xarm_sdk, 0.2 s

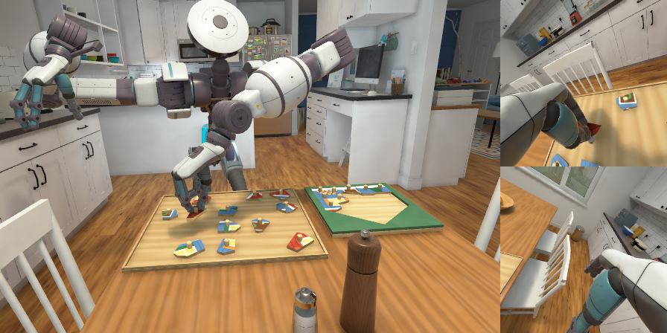R 519 -537 312, 0 1 -100, 82 -57 0, 119, tips 21 -14 152, 30 130 154, 6 130 155. L 715 -209 82, 0 1 -100, -28 96 1, 0, tips 22 -45 153, 24 -72 154, 9 -54 81. Base. Camera 1424 -269 407, -91 28 -31, 30 95 -4
right.set_servo_cartesian([519.4, -536.9, 312.1, -179.9, -0.3, 55.4])
right.set_gripper_position(850)
right.move_thumb(21.3, -13.6, 151.9)
right.move_index(29.9, 129.6, 153.6)
right.move_middle(5.8, 130.3, 154.5)
left.set_servo_cartesian([714.8, -209.0, 82.2, 179.5, 0.2, -163.7])
left.set_gripper_position(0)
left.move_thumb(21.6, -44.6, 153.0)
left.move_index(24.1, -72.5, 154.5)
left.move_middle(9.1, -54.0, 81.4)
base.move(0.0, 0.0, 0.0)

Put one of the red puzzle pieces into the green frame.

right.set_servo_cartesian([519.2, -537.2, 312.6, -180.0, -0.2, 55.3])
right.move_thumb(21.2, -13.5, 151.9)
left.set_servo_cartesian([728.6, -138.1, 83.1, 179.3, 0.0, -153.2])
left.set_gripper_position(2)
left.move_thumb(22.5, -52.5, 150.7)
left.move_index(25.1, -64.0, 151.7)
left.move_middle(9.0, -53.8, 80.1)
base.move(0.1, 0.0, 0.0)
